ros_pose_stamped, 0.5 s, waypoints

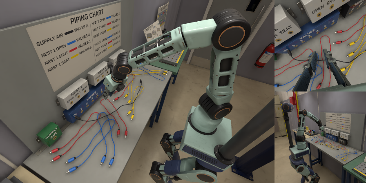R 552 116 151, 41 -11 -90, -28 -96 -1, 25. Base. Camera 204 568 696, 27 -69 -67, -90 -43 8
pose: {position: {x: 0.5517, y: 0.1158, z: 0.1507}, orientation: {x: 0.965, y: -0.141, z: 0.218, w: 0.025}}
gripper: {position: 0.0247}
base: {forward: 0.0000, left: 0.0000, turn_left: 0.000}

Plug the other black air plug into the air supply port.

pose: {position: {x: 0.5169, y: -0.0772, z: 0.1277}, orientation: {x: 0.914, y: -0.343, z: 0.202, w: 0.075}}
base: {forward: -0.0001, left: 0.0000, turn_left: 0.000}
